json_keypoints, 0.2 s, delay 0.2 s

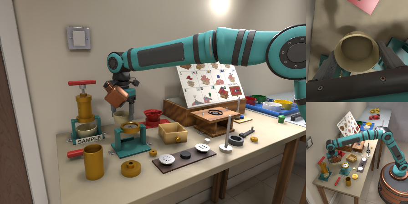R 578 690 78, 0 0 -100, -54 -84 0, 79. Camera -158 638 344, 96 -10 -27, -10 -99 1
{"arm": {"points": [578.4, 690.0, 198.4, 605.1, 731.6, 78.4, 551.7, 648.2, 78.5]}}

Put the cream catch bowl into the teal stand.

{"arm": {"points": [508.2, 667.4, 267.5, 521.3, 712.4, 147.4, 495.0, 622.0, 147.5]}}
